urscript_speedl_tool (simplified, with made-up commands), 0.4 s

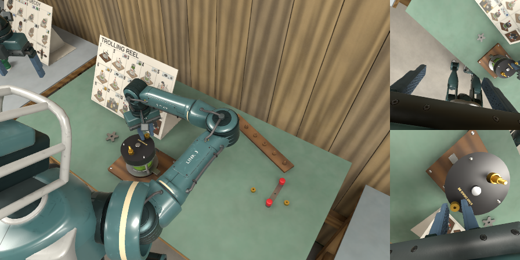R -199 841 690, 0 100 0, -88 0 -48, 25. L -536 575 724, 0 100 -1, 99 0 -11, 110. Base. Camera 990, -2 77 64, 100 3 0

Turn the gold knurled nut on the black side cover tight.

right: speedl(in_tool([0.000, 0.000, 0.000, 0.02, 0.01, 1.55]), a=5)
right: rq_move(225)
left: speedl(in_tool([0.000, 0.000, 0.000, 0.00, 0.00, 0.00]), a=5)
left: rq_move(0)
set_base([0.000, 0.000, 0.000])
